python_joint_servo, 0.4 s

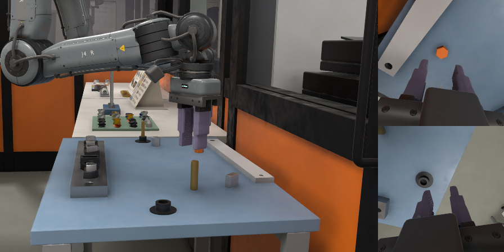R joints -9 -7 27 118 -8 -106 -51, 331 -377 153, 0 0 -100, 51 -86 0, 31. L joints 8 -2 -7 88 -7 -96 -43, 474 176 96, 0 0 -100, -84 -54 0, 44. Torso joints 587. Base. Camera 144 -1240 333, 20 97 -17, 98 -20 3
right.servo_j([-0.162, -0.130, 0.476, 2.052, -0.142, -1.850, -0.890])
right.gripper.move(0.031)
left.servo_j([0.135, -0.030, -0.125, 1.537, -0.124, -1.673, -0.750])
left.gripper.move(0.044)
torso.move(0.587)
base.move(0.000, 0.000, 0.000)

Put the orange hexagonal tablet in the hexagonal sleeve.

left.servo_j([0.132, -0.020, -0.135, 1.452, -0.123, -1.584, -0.742])
